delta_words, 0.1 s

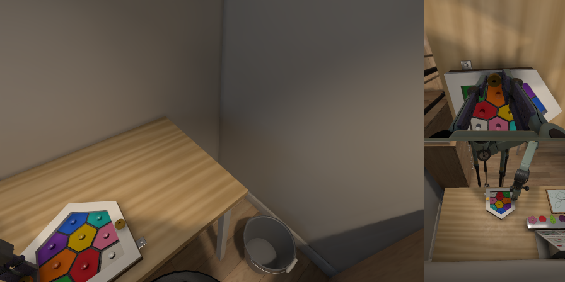R -413 481 85, 0 100 0, -60 0 80, 31. Base. Camera 531, 0 66 75, 100 0 0

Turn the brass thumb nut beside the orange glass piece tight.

R right 1 ccw 32 B500500500
